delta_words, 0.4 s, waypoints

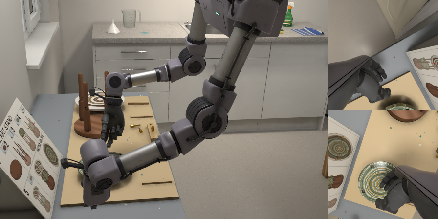R -201 686 1296, -13 50 -86, 7 87 49, 31, tips 15 24 124, 22 69 126, 5 70 126, -11 40 66, -27 37 59. L -217 727 1038, -25 50 83, -14 -86 48, 26, tips 15 -26 124, 22 -67 125, 5 -67 125, -11 -40 66, -27 -37 60. Base. Camera 1629, 1 39 92, 100 -3 0

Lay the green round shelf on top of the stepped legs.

R right 0 tipaway 0t500500500i500500500m500499500r500500500l500500500 L right 0 close 1t500500500i500500500m500500500r500500499l500500500 B485477404
